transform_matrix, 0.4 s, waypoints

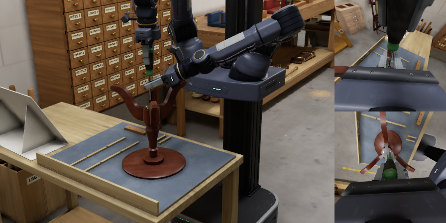R 530 -11 421, 0 0 -100, -95 -30 0, 29. L 534 -12 326, 42 -80 -42, -88 -47 1, 16. Base. Camera 1725 1027 848, -72 -58 -37, -62 79 -3
right matrix: 0.304 -0.953 -0.001 0.530 -0.953 -0.304 -0.004 -0.011 0.003 0.002 -1.000 0.421; gripper: 0.029
left matrix: 0.206 -0.883 0.421 0.534 -0.365 -0.468 -0.805 -0.012 0.908 0.013 -0.419 0.326; gripper: 0.016
base: 0.000 0.000 0.000

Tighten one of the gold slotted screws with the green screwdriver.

right matrix: -0.574 -0.819 -0.005 0.530 -0.819 0.574 -0.006 -0.008 0.008 0.001 -1.000 0.419; gripper: 0.001
left matrix: 0.207 -0.883 0.421 0.534 -0.365 -0.468 -0.805 -0.012 0.908 0.013 -0.419 0.326
